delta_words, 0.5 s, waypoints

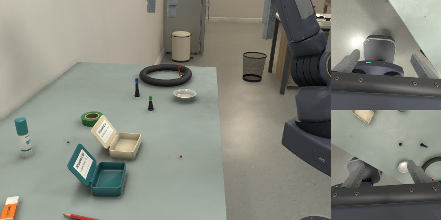R -11 112 847, -5 100 -2, -52 0 86, 90. L 228 118 553, 0 100 0, -62 0 79, 110. Camera 1227, 0 42 91, 100 0 0

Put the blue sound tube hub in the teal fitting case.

R left 101 down 71 near 73 tipnear 3 cw 17 tipleft 7 close 36 L right 0 tipaway 0
